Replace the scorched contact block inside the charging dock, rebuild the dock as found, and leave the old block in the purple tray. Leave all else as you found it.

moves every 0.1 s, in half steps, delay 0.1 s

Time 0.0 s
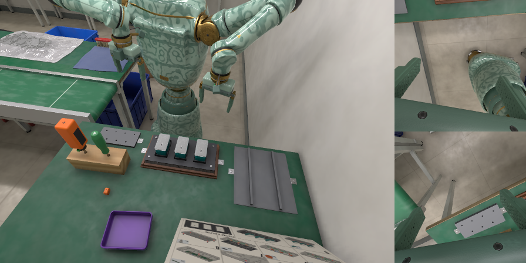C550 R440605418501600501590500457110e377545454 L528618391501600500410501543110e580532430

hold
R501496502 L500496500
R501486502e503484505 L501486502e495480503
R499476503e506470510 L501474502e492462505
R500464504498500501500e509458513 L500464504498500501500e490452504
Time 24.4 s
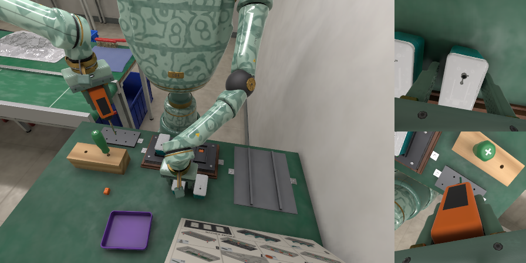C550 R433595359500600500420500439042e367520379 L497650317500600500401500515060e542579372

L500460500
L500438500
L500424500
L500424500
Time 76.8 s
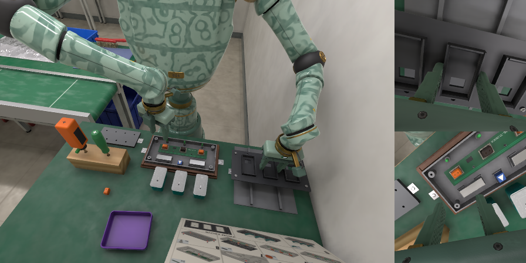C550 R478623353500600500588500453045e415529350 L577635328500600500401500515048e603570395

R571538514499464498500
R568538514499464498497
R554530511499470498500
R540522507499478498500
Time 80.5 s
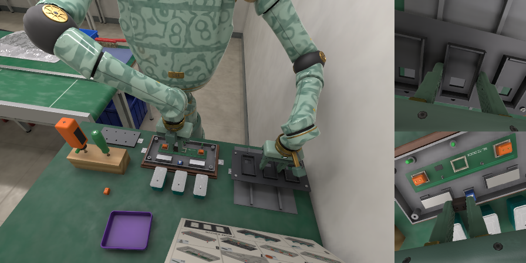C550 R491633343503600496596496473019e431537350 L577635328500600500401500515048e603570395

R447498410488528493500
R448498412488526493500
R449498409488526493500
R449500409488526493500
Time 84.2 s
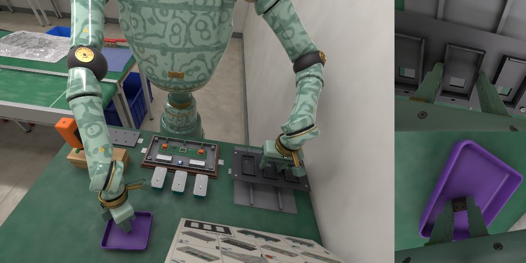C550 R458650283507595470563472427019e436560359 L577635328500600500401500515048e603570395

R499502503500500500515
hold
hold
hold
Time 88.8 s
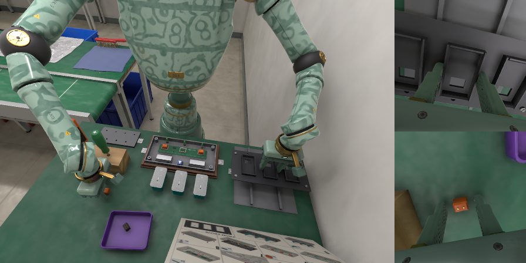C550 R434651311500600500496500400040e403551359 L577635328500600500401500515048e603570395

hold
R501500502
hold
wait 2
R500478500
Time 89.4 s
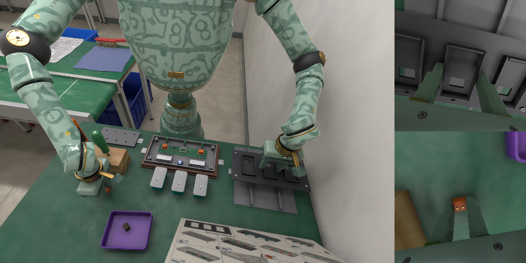C550 R434651311500600500496500400019e403551359 L577635328500600500401500515048e603570395

R500452500
R500428500
R501414502
R507416507500490500500
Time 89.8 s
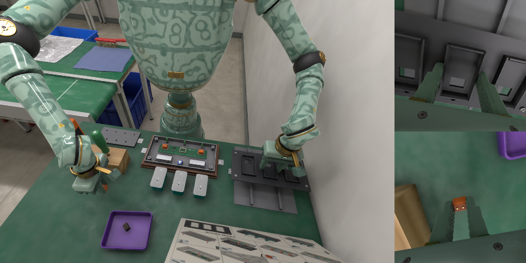C550 R434642311500600499496499400019e399545358 L577635328500600500401500515048e603570395

R516426514502478499500
R527438521503470501500
R538446526503464501500
R547458532501462502500
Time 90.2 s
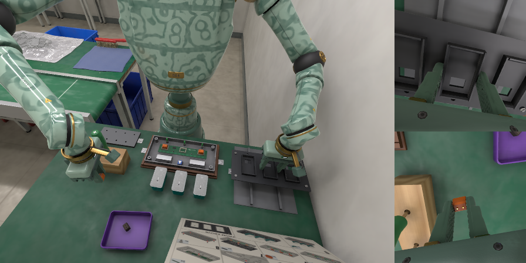C550 R437627313500600499507499400019e394533357 L577635328500600500401500515048e603570395

R553472538500464500500
R557488542502466499500
R560500542502466499500
R556508540500468500500
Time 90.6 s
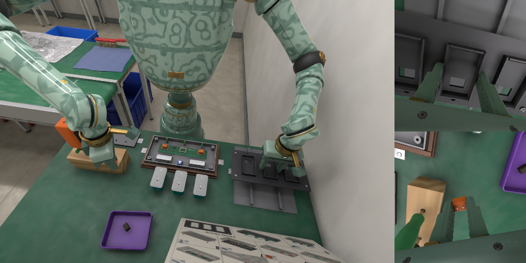C550 R449619321500600500537500407019e396528355 L577635328500600500401500515048e603570395

R551510536500470500500
R549512535500468500500
R551514539502466499500
R556516540502464499500
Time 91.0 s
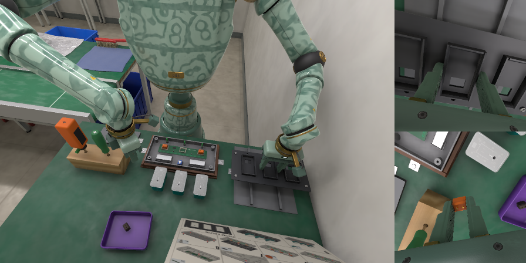C550 R460621329500600500558500419019e403529353 L577635328500600500401500515048e603570395

R559516541500464500500
R560516542500464500500
R559516543499464498500
R557516542499464498500
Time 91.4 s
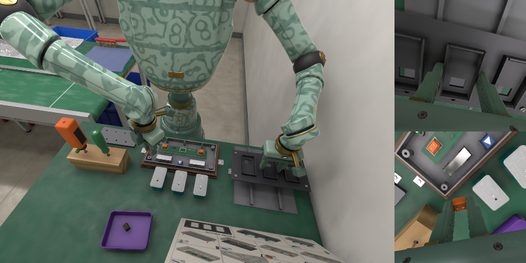C550 R473625338500600500578500438019e414531350 L577635328500600500401500515048e603570395

R557516542500464500500
R559516541500464500500
R556516540500464500500
R550518537500464500500
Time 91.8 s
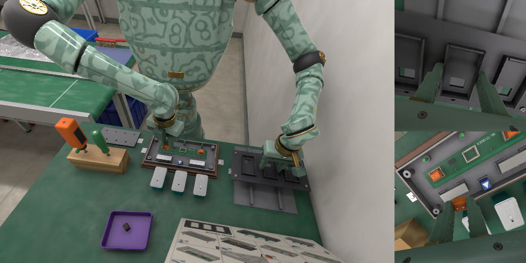C550 R486629347500600500592500461019e426534349 L577635328500600500401500515048e603570395

R541520531500466500500
R535526525500478500500
R527534521499490498500
R515538512
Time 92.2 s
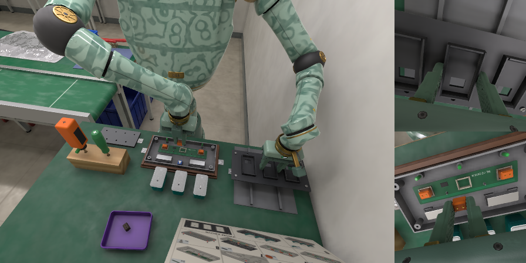C550 R495634354499600500599501483019e436538350 L577635328500600500401500515048e603570395

R503536505
R498522501
R500508500500500500500
R500500500
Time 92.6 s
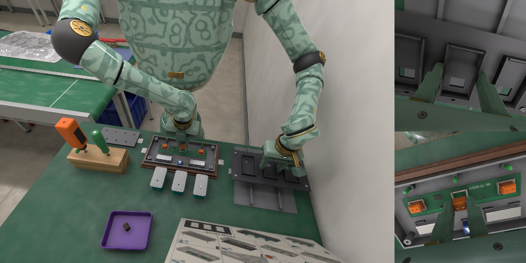C550 R497641355500600499599500485019e439543352 L577635328500600500401500515048e603570395

hold
hold
hold
R497508499500502500500
R497516499
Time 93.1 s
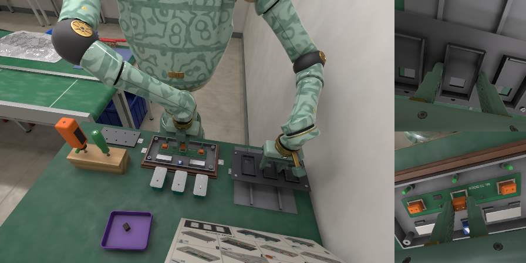C550 R497641355500600500599500485019e439543352 L577635328500600500401500515048e603570395

R498518501
R498516501
R498516501
R498516501
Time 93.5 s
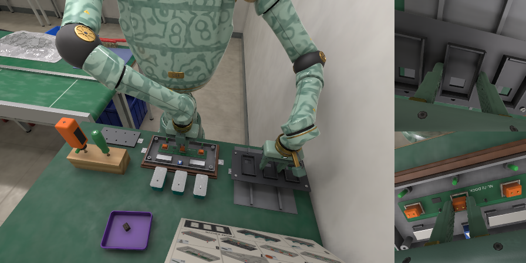C550 R497645355500600500599500484019e440546353 L577635328500600500401500515048e603570395

R498510501
hold
hold
R500506500500500500521
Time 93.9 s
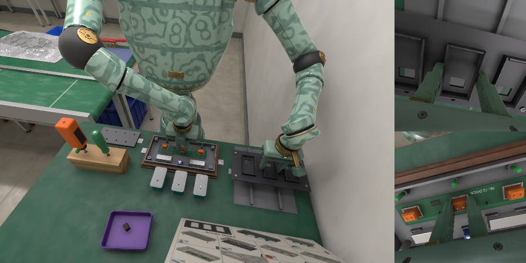C550 R497647355500600500599500484019e440547354 L577635328500600500401500515048e603570395

hold
hold
R498498501
hold
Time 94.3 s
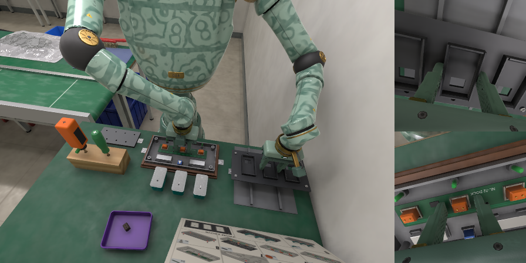C550 R497648355500600500599500484040e440548354 L577635328500600500401500515048e603570395

hold
hold
R500476500
R500454500
R493442500
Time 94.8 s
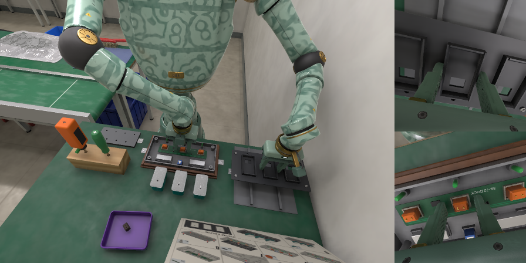C550 R497646355500600500599500484040e440546353 L577635328500600500401500515048e603570395

R485440498501504502500 L497498502
R473448496500514500500 L475496506
R461458494500524500500 L453496511
R448460493502530499500 L426494519
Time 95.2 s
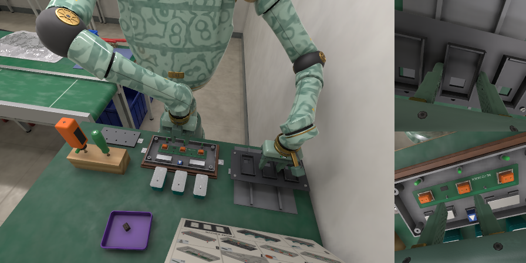C550 R494633354500600499598500480040e435537350 L575635329500600500401500515048e603570395

R440460491502534499500 L406490524
R432460491501536502500 L396490526
R430458490501536502500 L394492527501500502500
R431458489500536500500 L392492528
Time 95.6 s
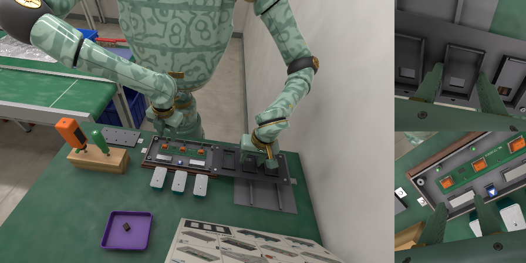C550 R481625352500600500590500456040e421530349 L557634334501600500401501515048e598574393

R431458489500536500500 L394492527
R431458489501536502500 L394490527
R430458490501536502500e423478525 L394490527e437528479
R430458490500538500500e422478531 L394492527
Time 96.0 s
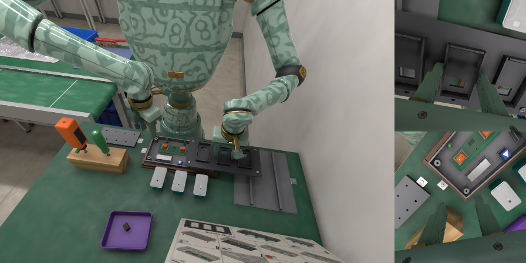C550 R466615350500600500575500434040e404523352 L533633340500600500401500514048e587579388

R430458490500538500500 L392492528
R431458489501536502500 L396492526
R431460489501536502500 L400498526
R432460491500536500500 L421510522
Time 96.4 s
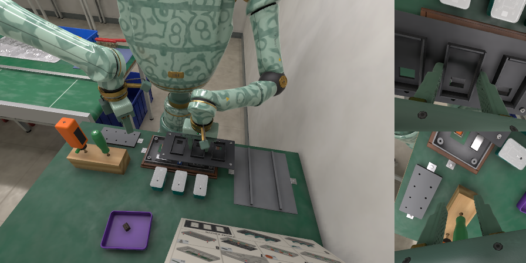C550 R451606348500600500553500415040e388518360 L510632345500600500401500514048e571584383

R430462490500536500500 L444522517
R428464491501536502500 L472532508
R427466490501536502500 L492536503
R426470488501536502500 L503522501
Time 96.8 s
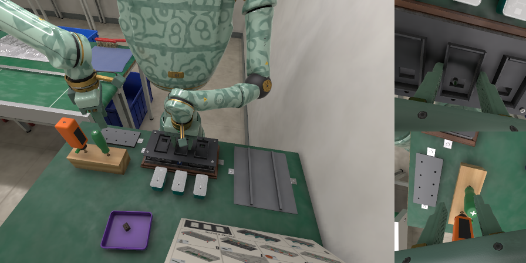C550 R435598346501600500528500404040e374514371 L497636349500600500401500515048e561587383

R426474488501536502510 L503506501
R430480490501534502500
R435486491498532501535
R445492492498526501500
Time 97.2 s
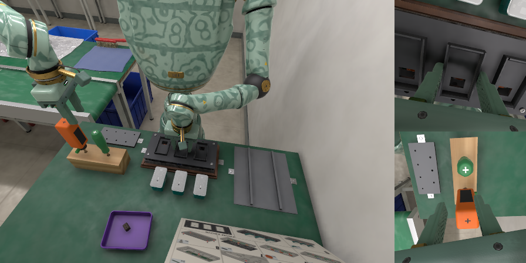C550 R420592343501600500502500400040e364513382 L498639349500600500401500515048e561587384

R458496494501518502500
R476500496501510502500
R492500498
hold
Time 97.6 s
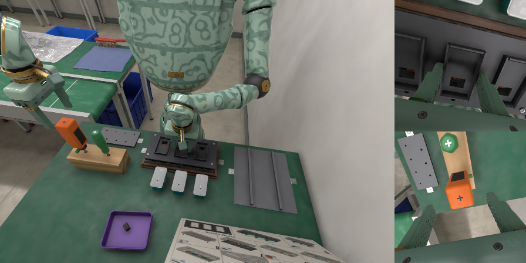C550 R411591342500600500487500401075e360513388 L498639349500600500401500515048e561587384

hold
hold
R501516502 L498504501
R500536504 L497508499
R500558504 L501506497
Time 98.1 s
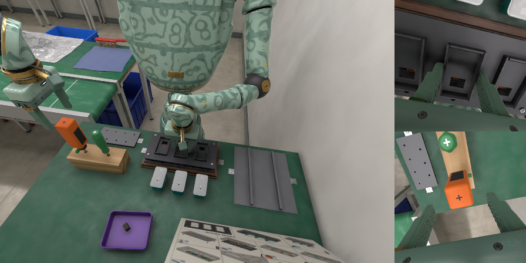C550 R410593342500600500487500401075e361514388 L498640349500600500401500515048e560587384

R501572502 L503502498
R501574502 L504500502
R501564502e511520481 L503500508
R499548503e509516487 L498498508
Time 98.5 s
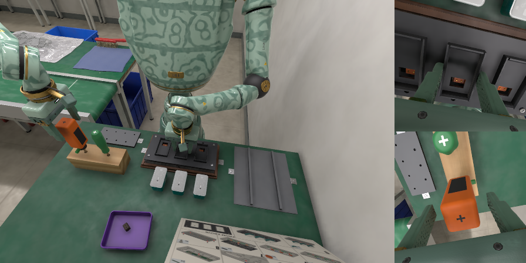C550 R411607342500600500487500401075e362520385 L498641348500600500401500515048e561588384

R500530500e506514491 L493498504
R501516502 L493498497
L497500492
L503498493
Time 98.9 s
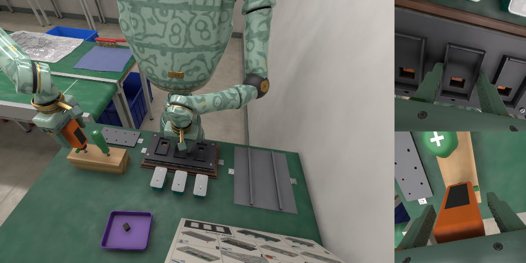C550 R411615342500600500487500401075e364523382 L497641349500600500401500514048e560588384

L507498500
L508498505
L503500508
R498500501 L497500507
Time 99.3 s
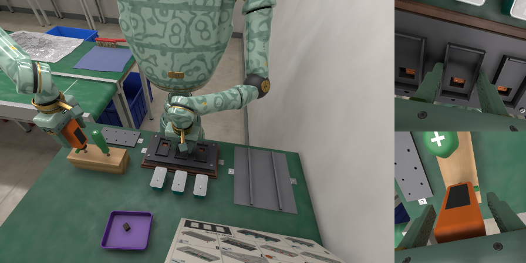C550 R411615342500600500487500401075e364523382 L498641348500600500401500515048e561588384

L492498503
L493498497
L498500494
L504500495
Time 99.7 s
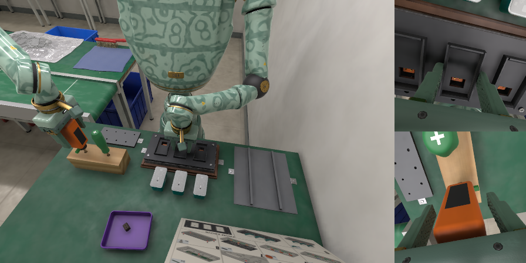C550 R410615342500600500487500401075e364523382 L497641349500600500401500515048e560588384

L506498498
L507498503
L503498508
L497498507
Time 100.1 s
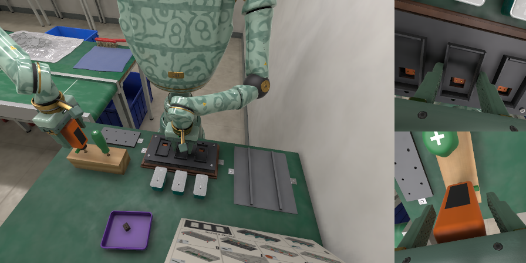C550 R411615342500600500487500401075e364523382 L498641348500600500401500515048e561588384

L493500504
L493500497
L497498492
L503498493
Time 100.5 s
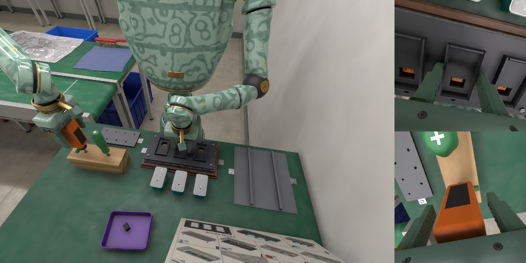C550 R410615342500600500487500401075e364523382 L497642349500600500401500515048e560588384

L506498498
L508498505
L504498507
L499500506
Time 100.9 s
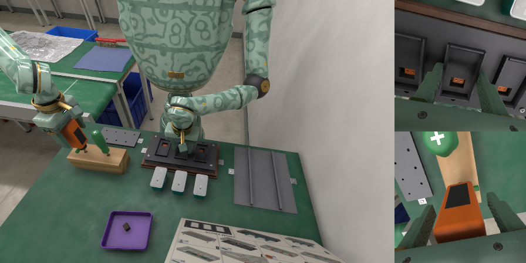C550 R410615342500600500487500401075e364523382 L498641348500600500401500515048e561588384

L494500502
L497498499
hold
L502498499
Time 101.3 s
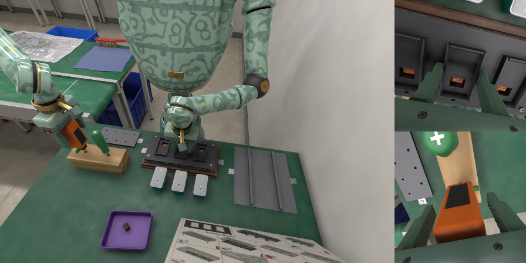C550 R410615342500600500487500401075e364523382 L497642349500600500401500515048e560588385

R500498500500500500460
R500498500500500500460
R500500500500500500460
R501500502500500500490
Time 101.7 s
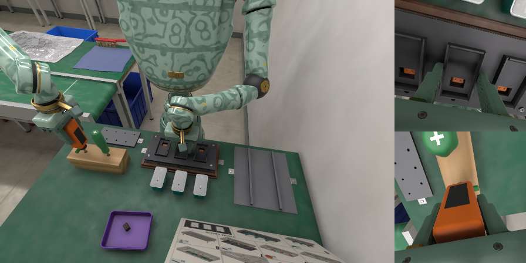C550 R410615342500600500487500401042e364523382 L498642349500600500401500515048e560588385

R500500504500500500490
R500500504502500499490
hold
hold
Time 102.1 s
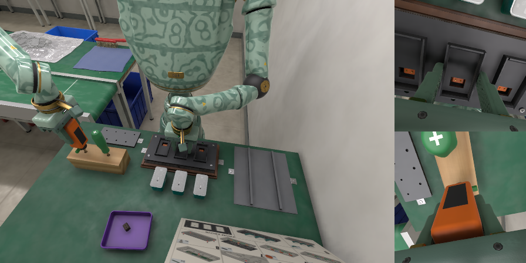C550 R410615342500600499487499401042e364523383 L498642349500600500401500515048e560588385

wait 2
L500500500
L500504500
L499504503
L499504503
L501504502
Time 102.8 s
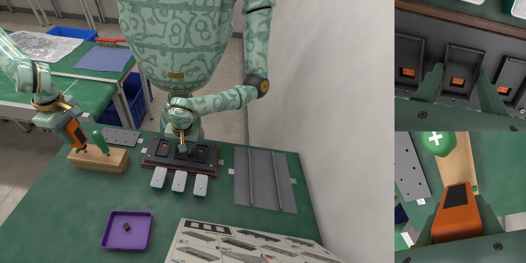C550 R410615341500600499487499401042e364523383 L497643349500600500401500514048e560588385

L501504502
hold
hold
L501504502500500500518
hold
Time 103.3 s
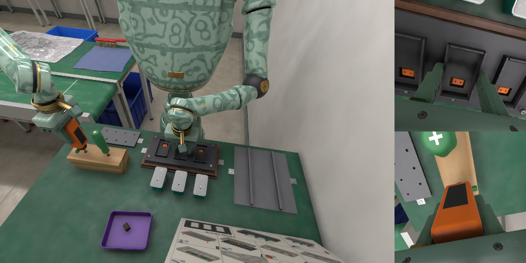C550 R410615341500600499487499401042e364523383 L498643349500600500401500514048e560588385

hold
hold
R502488503 L498488501
R502468503 L498466501
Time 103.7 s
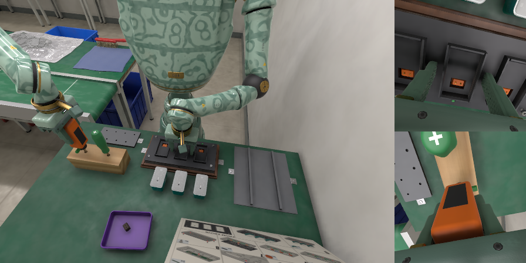C550 R410615342500600499487499401042e364523383 L498644349500600500401500514066e560588385

R501440502 L496454498
R501418502 L492454495501500502500
R502416503 L489462498504504510492
R506430506 L487474499508508521500
